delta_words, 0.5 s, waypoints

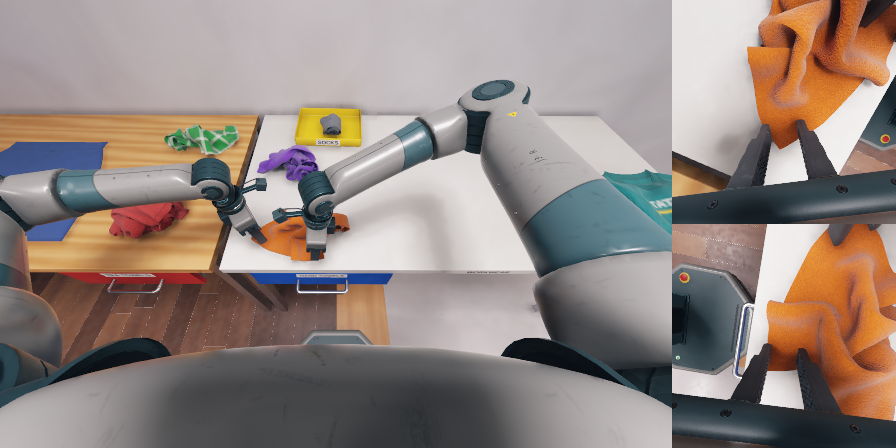R -62 605 293, -11 99 0, -4 0 100, 36. L -238 605 347, 9 99 6, 55 0 -84, 36. Base. Head 0 57. Camera 1427, 0 84 54, 100 0 0

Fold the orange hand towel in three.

R right 1 down 4 L down 4 tipaway 0 B500500500 E500500
